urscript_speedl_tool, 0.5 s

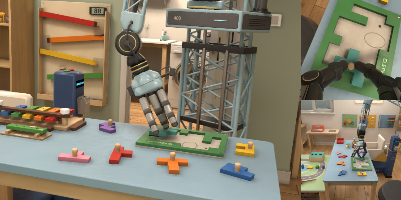R 64 331 1207, 46 88 -10, -2 -10 -99, 11, tips 0 -18 176, 30 110 168, 0 17 178, -30 110 168. Camera 388, 1 21 98, 100 -6 0

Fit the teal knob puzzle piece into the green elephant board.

speedl(in_tool([-0.007, -0.001, 0.017, 0.00, 0.00, 0.00]), a=5)
rq_move(255)
set_thumb([0.000, 0.000, 0.000])
set_index([0.000, 0.000, 0.000])
set_middle([0.000, 0.000, 0.000])
set_ring([0.000, 0.000, 0.000])
